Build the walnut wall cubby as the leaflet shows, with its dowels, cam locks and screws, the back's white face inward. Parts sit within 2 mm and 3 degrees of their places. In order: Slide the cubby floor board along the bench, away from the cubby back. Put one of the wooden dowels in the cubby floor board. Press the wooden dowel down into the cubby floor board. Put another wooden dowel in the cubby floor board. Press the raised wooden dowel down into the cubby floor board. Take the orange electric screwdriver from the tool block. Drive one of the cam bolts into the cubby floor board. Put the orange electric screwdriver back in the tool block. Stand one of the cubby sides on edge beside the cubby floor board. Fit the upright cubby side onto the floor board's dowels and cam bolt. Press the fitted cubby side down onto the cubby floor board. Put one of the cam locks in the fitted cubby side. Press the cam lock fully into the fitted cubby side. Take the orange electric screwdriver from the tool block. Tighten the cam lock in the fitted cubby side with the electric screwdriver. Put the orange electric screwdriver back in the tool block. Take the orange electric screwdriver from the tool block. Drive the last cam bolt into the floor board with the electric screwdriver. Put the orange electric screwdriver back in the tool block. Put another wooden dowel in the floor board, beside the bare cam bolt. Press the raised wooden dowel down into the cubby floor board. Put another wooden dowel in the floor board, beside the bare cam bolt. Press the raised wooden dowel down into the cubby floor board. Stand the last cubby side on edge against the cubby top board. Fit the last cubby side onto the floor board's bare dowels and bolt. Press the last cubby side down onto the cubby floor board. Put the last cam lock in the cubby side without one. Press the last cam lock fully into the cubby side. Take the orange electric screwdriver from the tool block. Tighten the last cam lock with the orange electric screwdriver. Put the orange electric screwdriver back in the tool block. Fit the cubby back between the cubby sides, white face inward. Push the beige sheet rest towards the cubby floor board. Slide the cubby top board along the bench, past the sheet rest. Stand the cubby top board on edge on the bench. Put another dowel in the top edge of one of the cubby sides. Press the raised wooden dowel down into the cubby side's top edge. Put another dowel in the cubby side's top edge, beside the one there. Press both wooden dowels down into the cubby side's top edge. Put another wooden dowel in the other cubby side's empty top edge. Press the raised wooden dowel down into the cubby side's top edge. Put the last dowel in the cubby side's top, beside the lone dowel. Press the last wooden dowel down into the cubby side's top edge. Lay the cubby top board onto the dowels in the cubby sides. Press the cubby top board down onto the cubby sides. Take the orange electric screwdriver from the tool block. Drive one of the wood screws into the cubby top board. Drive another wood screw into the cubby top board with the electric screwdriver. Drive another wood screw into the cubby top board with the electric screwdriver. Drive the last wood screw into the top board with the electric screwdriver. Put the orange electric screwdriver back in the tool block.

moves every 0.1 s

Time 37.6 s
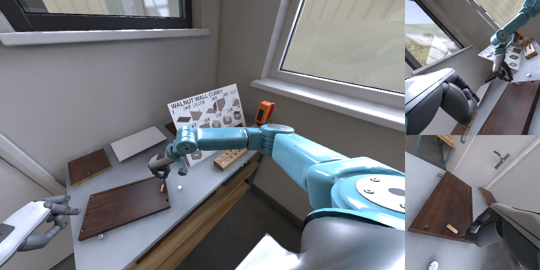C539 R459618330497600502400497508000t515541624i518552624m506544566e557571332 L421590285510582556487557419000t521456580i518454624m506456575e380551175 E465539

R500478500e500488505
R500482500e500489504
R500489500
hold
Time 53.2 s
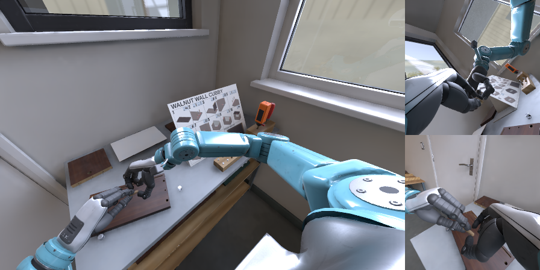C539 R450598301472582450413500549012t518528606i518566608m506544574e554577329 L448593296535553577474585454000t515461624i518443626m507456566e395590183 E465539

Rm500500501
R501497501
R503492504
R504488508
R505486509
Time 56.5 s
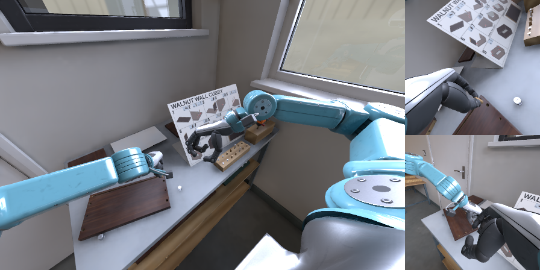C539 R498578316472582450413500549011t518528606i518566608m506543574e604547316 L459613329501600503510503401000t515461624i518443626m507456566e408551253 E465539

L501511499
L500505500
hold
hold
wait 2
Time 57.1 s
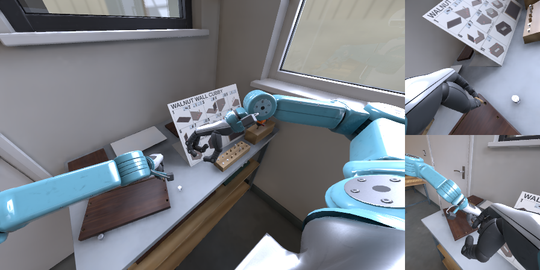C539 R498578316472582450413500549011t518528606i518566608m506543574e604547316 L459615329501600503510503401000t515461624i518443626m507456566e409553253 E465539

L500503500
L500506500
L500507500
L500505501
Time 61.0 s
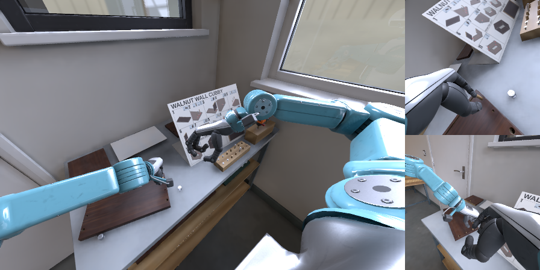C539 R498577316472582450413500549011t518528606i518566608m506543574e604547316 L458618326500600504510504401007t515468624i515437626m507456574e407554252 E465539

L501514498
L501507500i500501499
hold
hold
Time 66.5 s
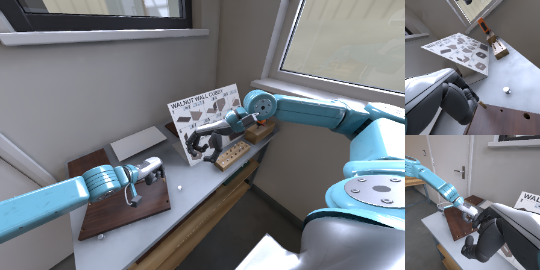C539 R498577316472582450413500549011t518528606i518566608m506543574e604547316 L459616328518596521460527412000t521456580i517452624m506457574e398555243 E465539

L500508500
L500508500
L500510500i499497501
L499512500
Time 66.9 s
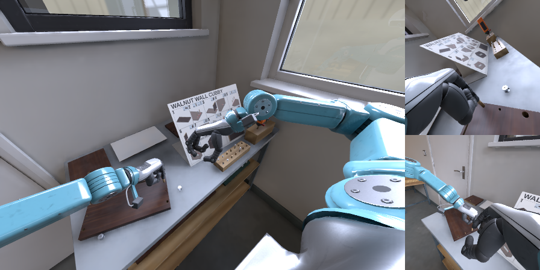C539 R498577316471582450413500549011t518528606i518566608m506543574e604547316 L460618329518596522460528413000t521456580i517453624m506457574e398557243 E465539

L499514499
L499515499499500501500
L499514499
hold
Li499497501
hold
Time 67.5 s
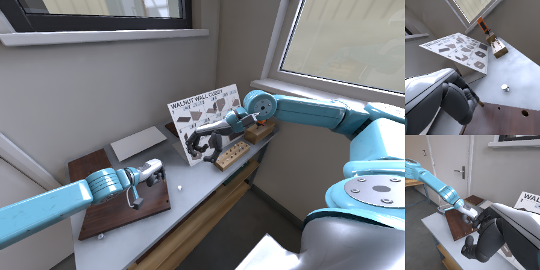C539 R498577316471582450413500549011t518528606i518566608m506543574e604547317 L460619329518596523460528413000t521456580i517453624m506457574e399558243 E465539

hold
Rt500497504i499504505
Rt500487514i497516515
Rt501474518i498530516
Rt499467512i499533508 Li500497501
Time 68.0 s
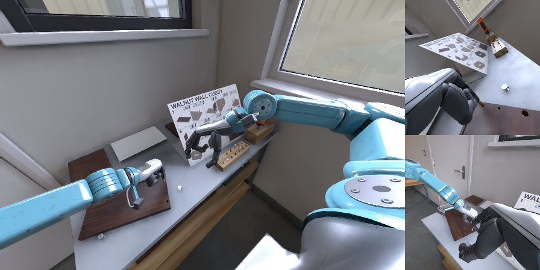C539 R498577316471582450413500549043t518509624i515591625m506543574e604547317 L460619329518596523460528413000t521456580i517453624m506457574e399558243 E465539

Rt499473503 Li500498500
Rt497485498
hold
Li500503499
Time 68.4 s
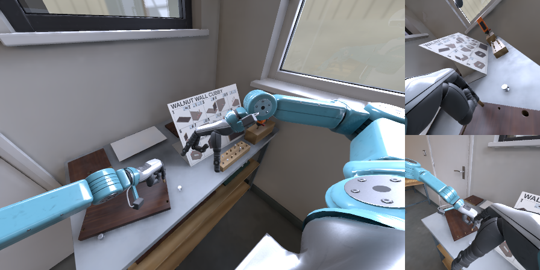C539 R498577316471582450413500549071t515488623i515605624m506543574e604547316 L459619329518596523460528413000t521456580i518453623m506457574e399558243 E465539

R500501502t499506501i500498501 L499510498
R502504509501502499500t500512501i500492501 L499502498i501504499
R506508517502505498500t500515501i500489502 L498492498i500502500
R511514527503509497500t500512500i500488500 L496479496500500500500i501508497
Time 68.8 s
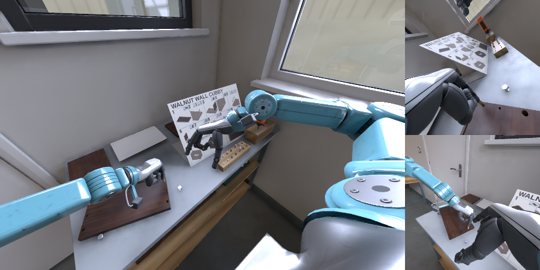C540 R499579321471583453416500554053t515502625i515596626m506543574e605546315 L459617328518596522460527412000t521456580i518455623m506457574e398556242 E465539

R516518535504512496500t500511500i500488500 L493468492502499500500i501507498
R520521539505513495500t500513500i500489500 L486465483504497500500i500498501e479486477
R522522540505512494500t500513500i500488500 L478465475505495499500i499494503
R525521539506512493500t500511500i500488500 L472468468506494499500i499495502
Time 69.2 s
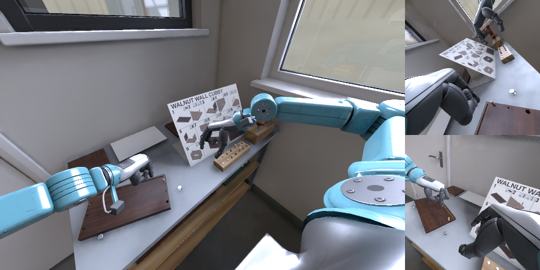C539 R508589338469588464426502568030t515516625i515580625m506543574e608543312 L452602320517594529465533412000t521457580i518455623m506457574e390551233 E465539

R528520537506512493500t500509500i500488500 L469474464508493499500
R531520535506511493500t500508500i500488500 L466482461508493499500
R533519534507510492500t500509500i500488500 L464488459508493499500
R535517533507510491500t500508500i500494500 L464492459509493499500
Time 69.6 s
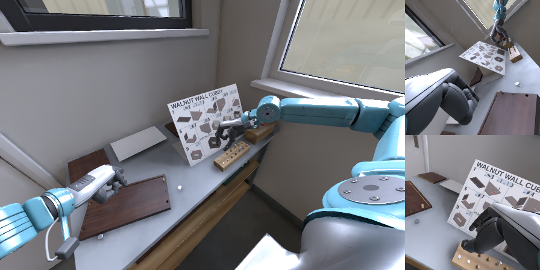C539 R519596352473593475437503578015t515525625i515567626m506543574e610540309 L439595306515590540474543414000t521456580i517452625m506457574e380554210 E465539

R537516531507509491500t500504500i500495500 L464493459509492499500e492506433
R539515530507508491500t500501499 L465493460508492499500e498501435
R541514528507508491500t500504498i501493498m500500498 L469494464508493499500e503498441
R542512526507508490500t500501499i500498499m499500500 L476496472506495499500e505497453
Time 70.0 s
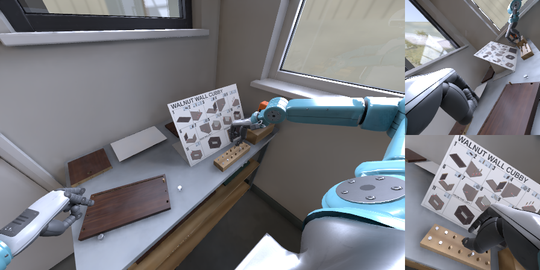C539 R538603366485598489449502586005t515531623i516560625m506544573e612536307 L424591289510583554485555418000t521456580i517452625m506457574e379556183 E465539

R542510525507507489500t500504500i501496499m500500499e504496494 L483497481504497499500
R542509523507506490500t500504499i500496499m500500497 L491499490
R538509520507505491500t500504499
R527514513505503493500t500498501i499505501m500500502
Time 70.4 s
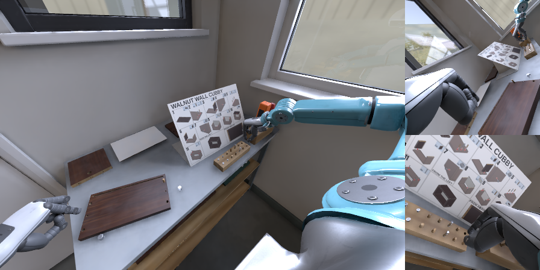C539 R555607376498600499456500590000t515535623i516556624m506544571e613534305 L420590285509582556486557419000t521456580i517452625m506457574e381555174 E465539

R515518507502502496500m500500502
R506516503m500500502
R501510501m500500501
hold
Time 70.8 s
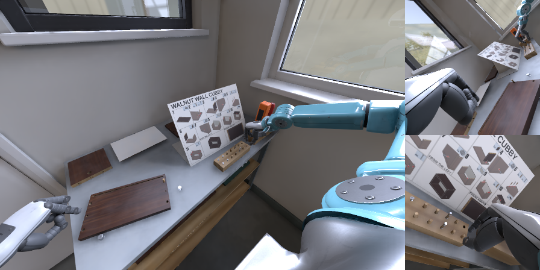C539 R557613377500600500457500590007t515531624i515562625m506544574e613535306 L420591285510582556486557419000t521456580i517452625m506457574e381555174 E465539

hold
R500500500
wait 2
R499505502
R499510503500499499500
R499511502
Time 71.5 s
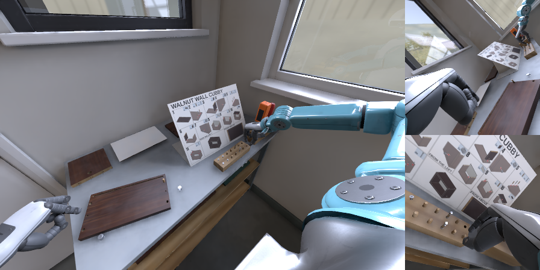C539 R557615378500600500457500590007t515531624i515562625m506544574e612537307 L420591285510582556486557419000t521456580i517452625m506457574e381555174 E465539

R500510501
R500509501
R500507501
R500504500
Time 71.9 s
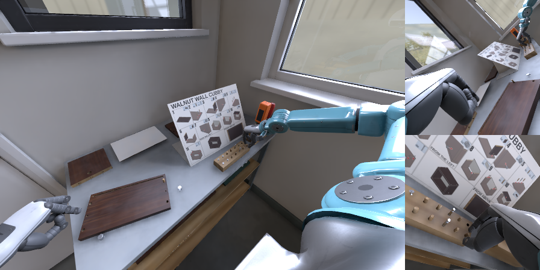C539 R557619378501600500456500590007t515531624i515562625m506544574e611539308 L420591285510582556486557419000t521456580i517452625m506457574e381555174 E465539

hold
hold
R499501500
hold
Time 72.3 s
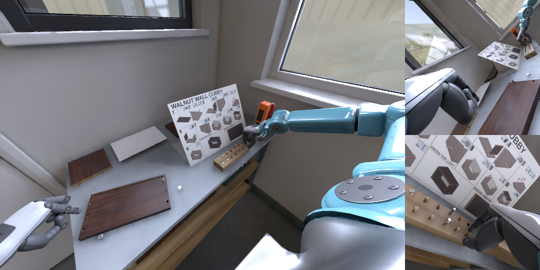C539 R557619378501600500456500590007t515531624i515562625m506544574e611539308 L420591285510582556486557419000t521456580i517452625m506457574e381555174 E465539

hold
hold
Rt500505500i501496500
hold
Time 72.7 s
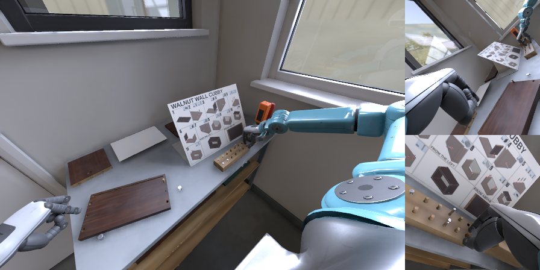C539 R557619378500600500456500590005t515532624i515562625m506544574e611539308 L420591285510582556486557419000t521456580i517452625m506457574e381555174 E465539

Rt500505500
Rt500500499i500496500
R500501500t500499500i500496501
hold
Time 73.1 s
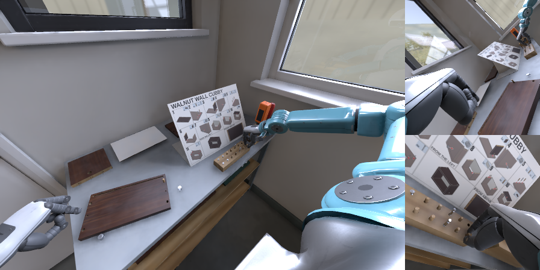C539 R557619378500600500456500590001t515534624i516557626m506544574e611539308 L420591285510582556486557419000t521456580i517452625m506457574e381555174 E465539

Ri501494500
Rt501504499i501495498
Rt501510498i502490497m500500498
Rt501514496i502488495m500500497
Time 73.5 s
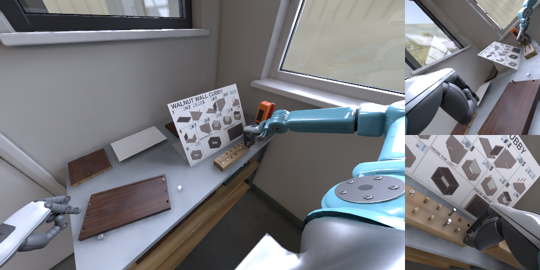C539 R557619378500600500456500590000t515535624i517554626m506544574e611539308 L420591285510582556486557419000t521456580i517452625m506457574e381555174 E465539

Ri502487495m500500497
Rm500500497
Rm500500497
Rm500500497
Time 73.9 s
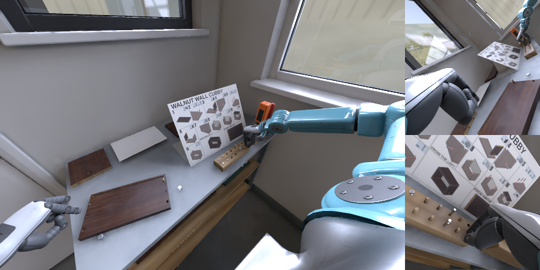C539 R557619378500600500456500590000t515536624i517554626m506544570e611539308 L420591285510582556486557419000t521456580i517452625m506457574e381555174 E465539

Rm500500497
Rt501508498i501502500
hold
hold
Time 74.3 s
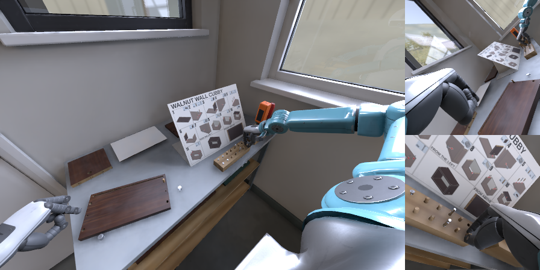C539 R557619378500600500456500590000t515538624i517556626m506544567e611539308 L420591285510582556486557419000t521456580i517452625m506457574e381555174 E465539

Rt500505499i500498500
hold
Rt500505499
Rt501506498
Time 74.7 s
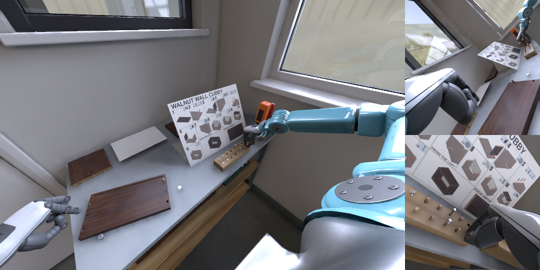C539 R557619378500600500456500590000t514538624i517556627m506544567e611539308 L420591285510582556486557419000t521456580i517452625m506457574e381555174 E465539

hold
hold
Rt501506499
hold
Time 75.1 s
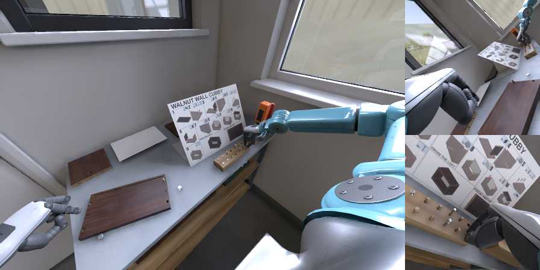C539 R557619378500600500456500590000t515538624i517557627m506544567e611539308 L420591285510582556486557419000t521456580i517452625m506457574e381555174 E465539

hold
hold
R500496501
R500490501
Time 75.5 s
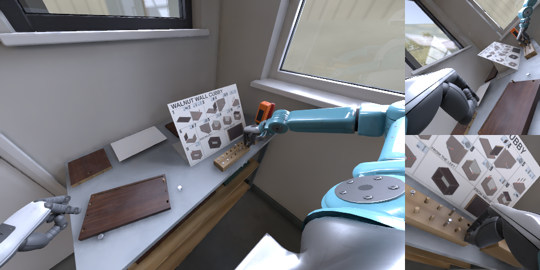C539 R557619378500600500456500590000t514538625i517557627m506544567e611539308 L420591285510582556486557419000t521456580i517452625m506457574e381555174 E465539

R500487501
R500487500
R500492500i501497499
hold
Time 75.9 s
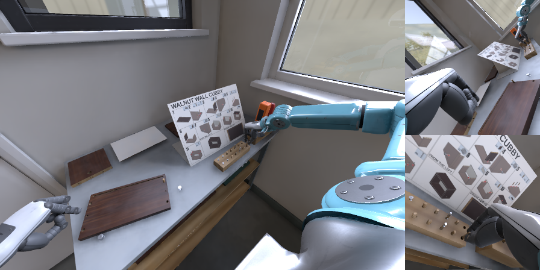C539 R557614378501600500456500590000t515540624i517559627m506544567e612537307 L420591285510582556486557419000t521456580i517452625m506457574e381555174 E465539

Ri501498499
Rt501504499
R500499500
R499490499
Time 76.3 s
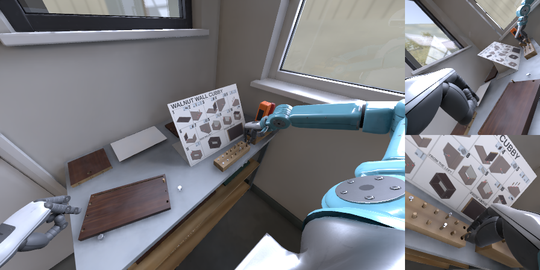C539 R557613378500600500456500590000t515541624i518560627m506544567e612537307 L420591285510582556486557419000t521456580i517452625m506457574e381555174 E465539

R495480497500499500500
R482473491498496501500
R468471485496492502500
R459473481495490502500
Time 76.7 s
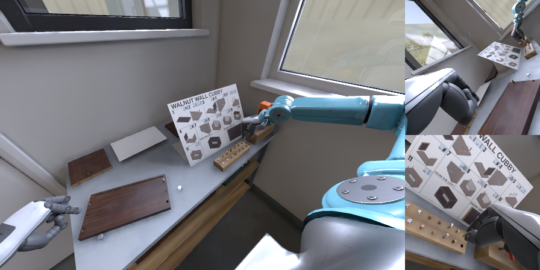C539 R550603374499600498451502587000t515541624i518560627m506544567e612535306 L420591285509582556486557419000t521456580i517452625m506457574e381555174 E465539

R455477478495489502500
R453484476495488502500
R451491474496487502500
R451497472497487502500
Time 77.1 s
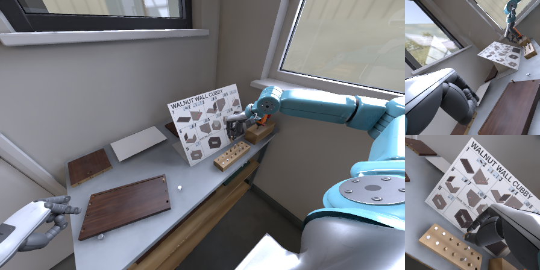C539 R530596364498600491437506577000t515541624i518560627m506544567e608542311 L420591285509582556486557419000t521456580i517452625m506457574e381555174 E465539

R451499471497487502500
R452500470498486502500
R453500469498486502500e474523520
R454501468499485502500
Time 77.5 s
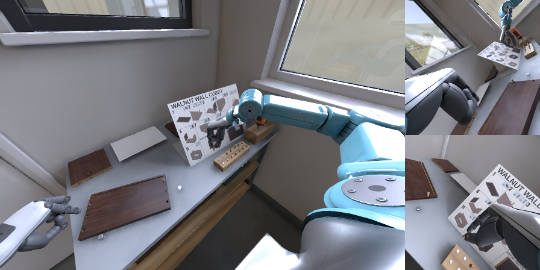C539 R510596351498599487423506563000t515541624i518560627m506544567e599553320 L420591285509582556486557419000t521456580i517452625m506457574e381555174 E465539

R454500467500485502500
R455500464501485502500
R457500463502484502500
R458501462502484503500
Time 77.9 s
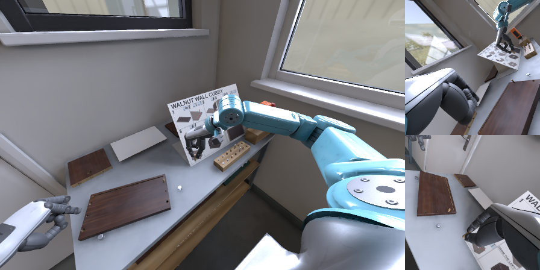C539 R493596338498599488412504547000t515541624i518560627m506544567e585562327 L420591285509582556486557419000t521456580i517452625m506457574e381555174 E465539

R460503461503484503500
R462509459504484502500
R465517460505484502500
R470525463505485502500e471520500
